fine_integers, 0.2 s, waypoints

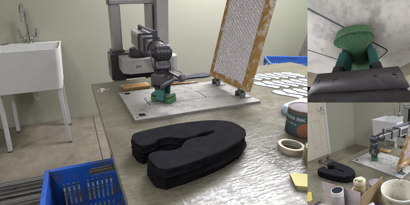R 639 -58 32, 0 0 -100, 65 -76 -1, 35. Base. Camera 1616 -385 387, -90 26 -35, 29 96 -3
63930,-5766,3247,-29446,-10790,8,3542,0,0,0

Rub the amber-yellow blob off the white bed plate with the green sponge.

64395,-6239,3147,-29510,-10811,-8,3265,0,7,4
